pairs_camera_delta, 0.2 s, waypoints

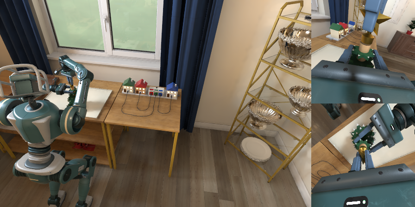R -702 -171 1574, -4 78 63, -90 -30 31, 12. L -704 -116 1618, 99 8 9, 3 63 -78, 58. Base. Camera 1147, 4 -78 -63

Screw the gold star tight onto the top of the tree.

R: position x=-1 y=+1 z=+0 rotation rx=-1.2 ry=+22.9 rz=+18.5 grip=-12 | L: position x=+0 y=+2 z=+2 rotation rx=-0.3 ry=-0.3 rz=+0.2 grip=-12
